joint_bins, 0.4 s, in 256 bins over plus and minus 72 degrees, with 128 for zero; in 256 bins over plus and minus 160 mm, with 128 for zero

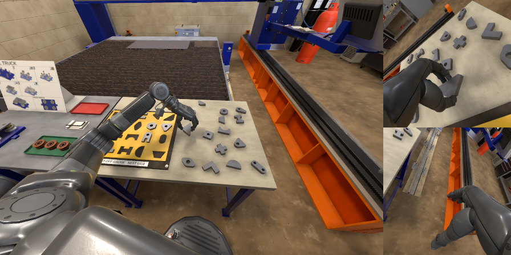R joints 45 114 -37 132 90 -52 33, 332 -400 1062, 0 0 -100, 100 0 0, 96, tips 15 -12 123, 21 106 124, 4 106 125, -13 107 122, -28 104 102. L joints 50 44 -37 95 85 -81 -38, 481 203 927, -1 0 -100, -31 95 0, 35, tips 15 -22 124, 24 -72 125, 7 -72 125, -10 -41 57, -21 -40 52. Torso joints 300. Base. Head 20 45. Camera 84 27 1391, 64 24 -73, 34 -94 -1

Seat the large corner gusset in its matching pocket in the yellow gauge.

128 128 128 128 128 128 128 255 128 128 128 128 128 128 128 128 128 128 128 128 128 128 128 124 133 131 134 115 137 155 53 128 128 128 128 127 129 128 128 128 128 127 127 128 127 127 128 128 128 128 128 128
